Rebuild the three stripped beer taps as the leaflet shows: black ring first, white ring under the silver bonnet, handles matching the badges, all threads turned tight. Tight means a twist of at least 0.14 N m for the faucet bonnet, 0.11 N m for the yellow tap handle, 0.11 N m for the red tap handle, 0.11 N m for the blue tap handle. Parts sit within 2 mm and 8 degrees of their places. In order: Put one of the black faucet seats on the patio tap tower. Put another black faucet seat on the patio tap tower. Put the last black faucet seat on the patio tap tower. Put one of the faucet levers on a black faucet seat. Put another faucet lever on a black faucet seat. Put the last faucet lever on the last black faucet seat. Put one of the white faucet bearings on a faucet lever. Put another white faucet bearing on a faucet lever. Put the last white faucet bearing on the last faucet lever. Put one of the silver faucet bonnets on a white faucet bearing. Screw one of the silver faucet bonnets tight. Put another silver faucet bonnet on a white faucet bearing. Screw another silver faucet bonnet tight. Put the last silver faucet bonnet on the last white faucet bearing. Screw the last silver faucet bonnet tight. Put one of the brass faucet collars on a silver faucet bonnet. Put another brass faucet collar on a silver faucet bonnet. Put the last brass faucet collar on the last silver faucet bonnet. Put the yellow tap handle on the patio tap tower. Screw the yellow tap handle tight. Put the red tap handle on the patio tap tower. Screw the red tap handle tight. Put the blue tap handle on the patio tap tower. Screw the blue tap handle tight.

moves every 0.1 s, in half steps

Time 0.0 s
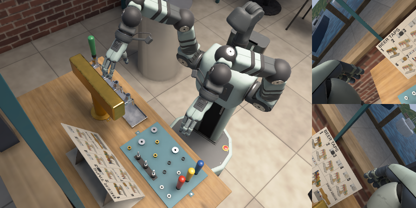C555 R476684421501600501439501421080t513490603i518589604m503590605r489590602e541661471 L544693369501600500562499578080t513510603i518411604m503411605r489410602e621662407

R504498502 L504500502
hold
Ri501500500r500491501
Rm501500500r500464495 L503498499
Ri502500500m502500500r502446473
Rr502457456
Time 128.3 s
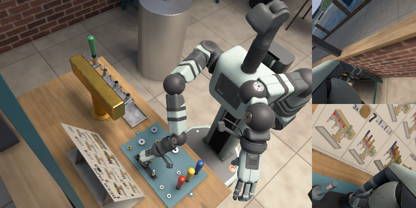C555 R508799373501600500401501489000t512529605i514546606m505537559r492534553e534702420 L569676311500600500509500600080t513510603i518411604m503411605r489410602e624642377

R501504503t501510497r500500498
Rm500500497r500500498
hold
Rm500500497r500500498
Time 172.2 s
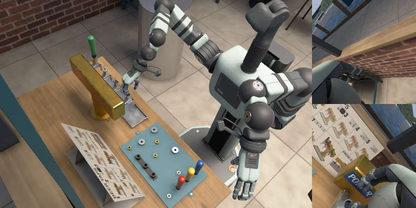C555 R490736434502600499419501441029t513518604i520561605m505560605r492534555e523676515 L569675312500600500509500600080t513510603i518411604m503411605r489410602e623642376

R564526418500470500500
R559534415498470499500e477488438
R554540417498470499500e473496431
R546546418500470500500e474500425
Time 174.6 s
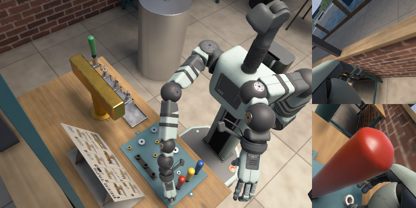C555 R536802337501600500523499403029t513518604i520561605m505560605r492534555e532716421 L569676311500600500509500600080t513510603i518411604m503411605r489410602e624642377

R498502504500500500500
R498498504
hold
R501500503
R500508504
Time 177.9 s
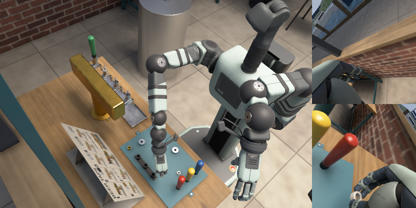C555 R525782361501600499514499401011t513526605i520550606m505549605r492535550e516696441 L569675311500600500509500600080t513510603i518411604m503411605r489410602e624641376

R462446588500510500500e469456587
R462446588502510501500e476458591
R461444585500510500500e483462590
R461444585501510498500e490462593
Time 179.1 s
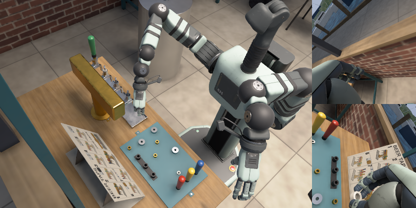C555 R499747418501600499493499400011t513526604i520550606m505549605r492535550e517678505 L569675312500600500509500600080t513510603i518411604m503411605r489410602e623642377

R462444584501510498500
R459446585500510500500
R457448584502510501500e520528554
R450452580502510501500e509536540
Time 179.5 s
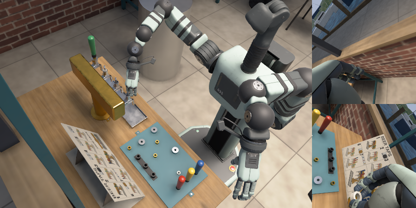C555 R490735436502600498485498401011t513526604i520550606m505549605r492535550e523683520 L569675312500600500509500600080t513510603i518411604m503411605r489410602e623642377

R440458578502510501500e500534522
R431464573502510501500e498518508
R427472569502510501500e497500496
R429486563502508501500
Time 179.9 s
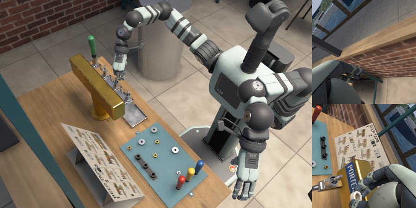C555 R474729453502600498478498402011t513526604i520550606m505549605r492535550e523688524 L569675312500600500509500600080t513510603i518411604m503411605r489410602e623642376

R439502553502508501500
R462516533
R485522513
R499516502
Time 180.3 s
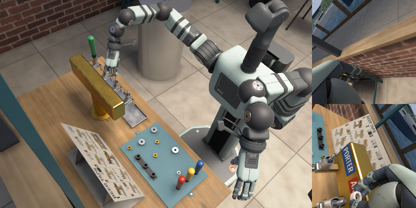C555 R467732459501600498475499403011t513526604i520550606m505549605r492535550e523688523 L569675312500600500509500600080t513510603i518411604m503411605r489410602e623642376

Rt502507498
hold
hold
hold
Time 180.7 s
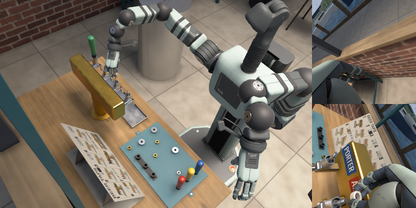C555 R467733459501600498475499403011t514526604i520550606m505549605r492535550e523688523 L569675312500600500509500600080t513510603i518411604m503411605r489410602e624642376

hold
R505498498
hold
R505496498
hold
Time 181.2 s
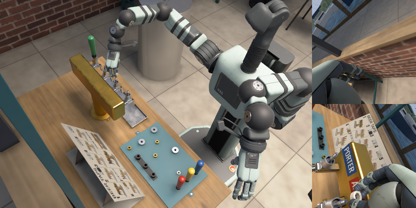C555 R467733459501600498475499403011t514526604i520550606m505549605r492535550e523689523 L569675312500600500509500600080t513510603i518411604m503411605r489410602e623642376

hold
hold
R502512501
R504524502
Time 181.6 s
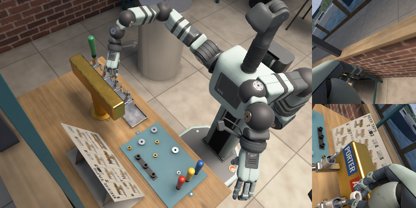C555 R467735459501600498475499403011t514526604i520550606m505549605r492535550e523689523 L569675312500600500509500600080t513510603i518411604m503411605r489410602e623642376

R504528502
R502530501t500506498
R502538501
R504542502
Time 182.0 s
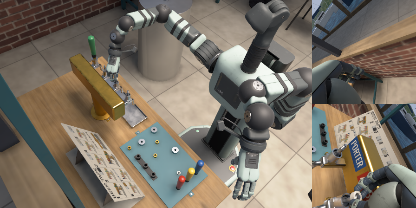C555 R467743459501600499475499403011t514526604i520550606m505549605r492535550e522693525 L569675312500600500509500600080t513510603i518411604m503411605r489410602e623642376

R504534500
R504524500
R503510499
hold
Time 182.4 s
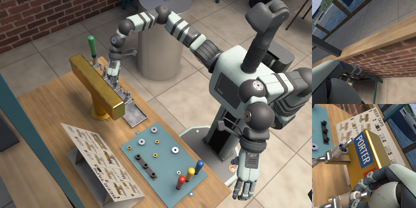C555 R468747459501600498475499403011t513526604i520550606m505549605r492535550e522695526 L569675312500600500509500600080t513510603i518411604m503411605r489410602e623642376

hold
hold
Rt500505499i500497499
Rt500501500i500499500m500499500
Rt500499500i500501500m500501500
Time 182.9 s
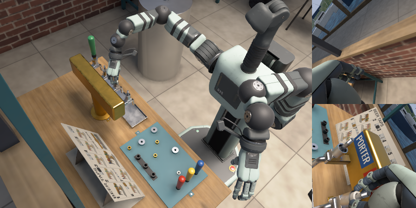C555 R468747459501600498475499403012t513525604i521550606m505549605r492535550e522695526 L569675312500600500509500600080t513510603i518411604m503411605r489410602e623642376

hold
R504496502i500501500m500502500
R504492502t500499500i500502500m500502500
R504488500t500497500i500504500m500504500
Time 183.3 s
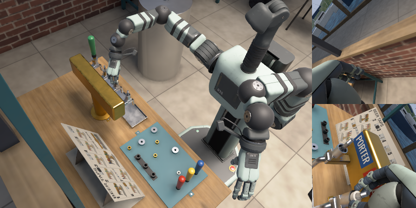C555 R468747459501600499475499403015t513524604i520552606m505551605r492535550e522695526 L569675312500600500509500600080t513510603i518411604m503411605r489410602e623642376

R503484499t499502500i499497499m500499500r500499506
R503486499t499505500m500497501
Ri500495500
Rt500505500
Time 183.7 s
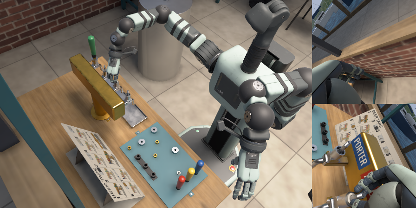C555 R468745459501600498475499403009t512528604i520549605m505549606r492534556e522694525 L569675312500600500509500600080t513510603i518411604m503411605r489410602e623642376

Rt501506499i500498500m500497499r500500499
Rt500501500i500499500m500499500r499500500
Rt500501500i500501500r499500500
R504502500i500501500m500501500
R504506500
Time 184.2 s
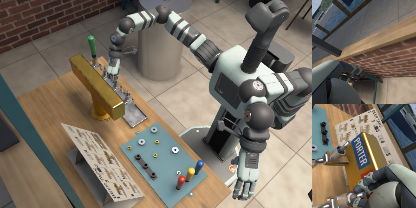C555 R468745459501600498475499403006t513529604i520548605m505548605r491534555e522694526 L569675312500600500509500600080t513510603i518411604m503411605r489410602e623642376

R503510499r501500500
R503512499t500501500
R503514499
R504518502t500502500
